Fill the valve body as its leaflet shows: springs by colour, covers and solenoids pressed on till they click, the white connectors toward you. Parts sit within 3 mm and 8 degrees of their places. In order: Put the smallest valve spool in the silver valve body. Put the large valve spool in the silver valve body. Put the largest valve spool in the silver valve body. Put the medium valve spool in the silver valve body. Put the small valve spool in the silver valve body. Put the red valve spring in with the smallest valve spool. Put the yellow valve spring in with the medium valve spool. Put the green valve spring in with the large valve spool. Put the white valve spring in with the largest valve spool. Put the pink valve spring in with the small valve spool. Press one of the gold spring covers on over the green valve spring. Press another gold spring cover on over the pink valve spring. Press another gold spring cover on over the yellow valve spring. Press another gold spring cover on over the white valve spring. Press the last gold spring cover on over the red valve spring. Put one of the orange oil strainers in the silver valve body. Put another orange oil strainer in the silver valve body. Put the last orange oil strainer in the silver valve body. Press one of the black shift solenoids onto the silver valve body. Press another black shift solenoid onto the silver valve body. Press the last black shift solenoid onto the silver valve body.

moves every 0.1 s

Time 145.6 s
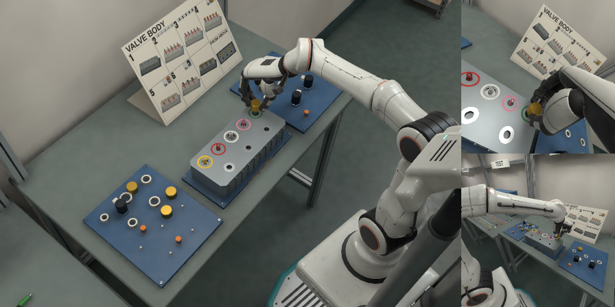C554 R518772499497600499422498562024t521542676i534587678m508587678r486561580l469559572e599687396

hold
R501500500
hold
R501499500
hold
R501499500
R501500500
R500505500501501500500
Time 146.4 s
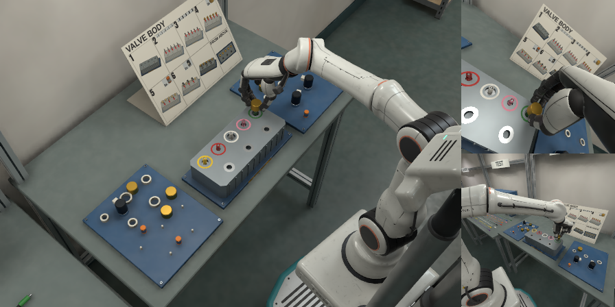C554 R518772499497600499422498562024t521542676i534587678m508587678r485561580l469559572e599687396

R500509499
R500511499501500500500
R501511500
R501509499
R501507499
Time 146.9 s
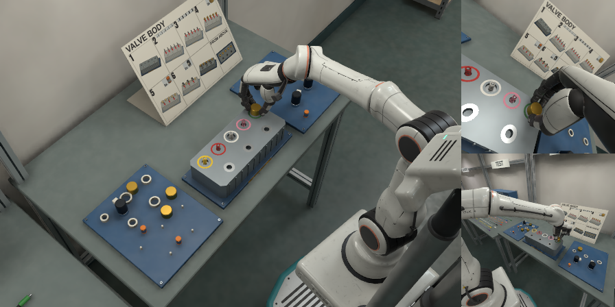C554 R518778499497600500422497563024t521542676i534587678m508587678r485561580l469559572e599687396

R501504500
R501504500
hold
hold
R500500500
R501497500
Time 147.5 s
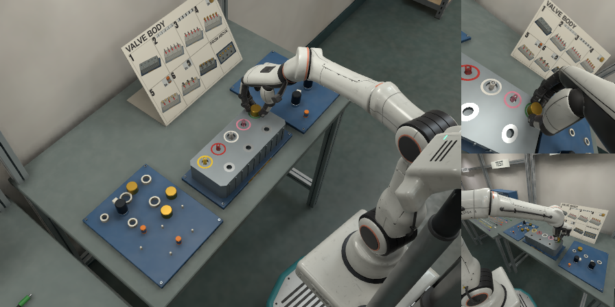C554 R518779499497600500422497563024t521542676i534587678m508587678r485561580l469559572e599687397

R501497500
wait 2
Rt501515496i499491497m500493497
Rt500501500i500499500m500499500
Rt500499500i500501500m500501500
Rt500499500i499502500m500502500
Rt500499499m500502499
